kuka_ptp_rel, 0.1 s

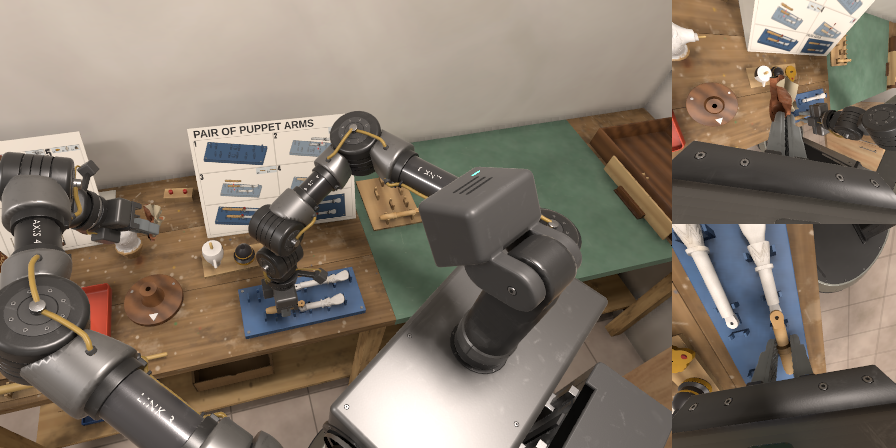R joints 88 3 -110 98 -68 -2 127, 441 -24 57, -4 3 -100, -84 54 5, 19. L joints 106 17 -107 53 -69 51 85, 650 124 311, -12 -57 -81, -76 -48 45, 2. Torso joints 740. Base. Camera 49 292 1047, 38 -47 -80, -73 -68 5

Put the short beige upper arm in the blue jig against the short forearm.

R: PTP_REL {A1 -0.72, A2 0.70, A3 0.18, A4 -1.40, A5 0.77, A6 1.85, A7 -1.96}
R: GRIP(0.0)
L: PTP_REL {A1 0.00, A2 0.11, A3 0.10, A4 0.15, A5 -0.01, A6 -0.10, A7 0.03}
L: GRIP(0.0)
